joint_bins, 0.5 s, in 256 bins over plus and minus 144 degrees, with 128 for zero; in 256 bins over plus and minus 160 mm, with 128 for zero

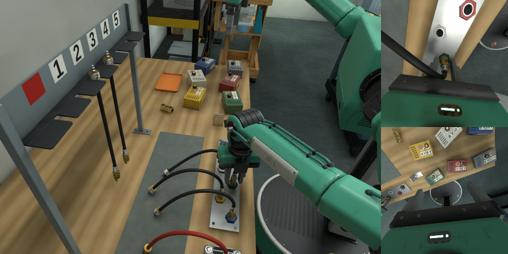R joints 117 25 -94 90 -65 98 -114, 571 -74 1115, 0 0 -100, 0 -100 0, 110. L joints 107 85 -116 127 86 -82 -23, 410 416 844, 0 1 -100, -91 -41 0, 30. Torso joints 539. Camera 379 922 1450, 25 -72 -64, -93 -35 4

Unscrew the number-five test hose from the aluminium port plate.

128 128 128 128 128 128 128 255 132 128 124 128 128 128 140 0 127
